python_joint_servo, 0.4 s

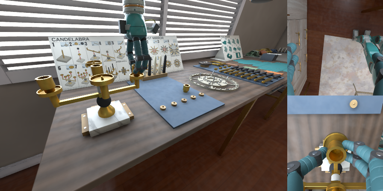R joints 79 62 -56 97 86 -95 -126, 501 -232 177, 0 0 -100, -100 6 0, 22, tips 0 -19 145, 12 20 146, -12 19 146. L joints 88 137 -54 120 -55 102 -77, 221 468 396, 0 0 -100, 0 -100 0, 126, tips 0 75 145, 12 -74 147, -12 -74 147. Torso joints 464. Base. Head -34 30. Camera 182 -50 276, 72 -48 -50, -56 -83 0
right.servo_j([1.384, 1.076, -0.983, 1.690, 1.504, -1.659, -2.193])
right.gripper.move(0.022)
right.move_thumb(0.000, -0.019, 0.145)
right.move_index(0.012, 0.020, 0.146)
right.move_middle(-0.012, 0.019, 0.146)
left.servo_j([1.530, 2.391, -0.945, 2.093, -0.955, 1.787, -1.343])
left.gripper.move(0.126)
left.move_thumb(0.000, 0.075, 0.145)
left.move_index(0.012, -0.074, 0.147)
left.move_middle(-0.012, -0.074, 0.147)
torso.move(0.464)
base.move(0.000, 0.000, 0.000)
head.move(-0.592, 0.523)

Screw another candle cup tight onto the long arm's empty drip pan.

right.servo_j([1.379, 1.078, -0.975, 1.692, 1.501, -1.661, -1.375])
right.gripper.move(0.007)
right.move_thumb(0.000, 0.009, 0.130)
right.move_index(0.012, -0.004, 0.136)
right.move_middle(-0.012, -0.004, 0.137)
